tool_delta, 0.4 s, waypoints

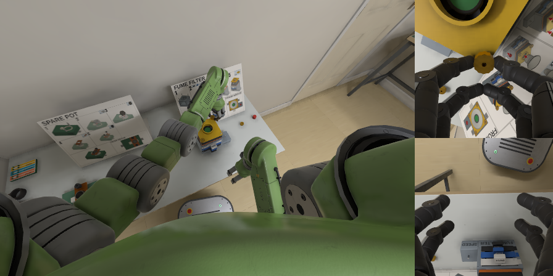R 154 677 166, 0 100 0, -91 0 -41, 79, tips 18 -48 147, 18 47 146, -18 48 147, -18 -48 147. L 38 697 490, 0 100 0, -79 0 61, 19, tips 19 17 147, 18 -18 146, -18 -6 142, -18 6 142. Base. Camera 856, 0 89 45, 100 0 0

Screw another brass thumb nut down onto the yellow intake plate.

R500500500500499500501t500499501i500500500m500500500r500500500 L507484499500500609485t500485494i500520492m500508496r500492496 B500500500
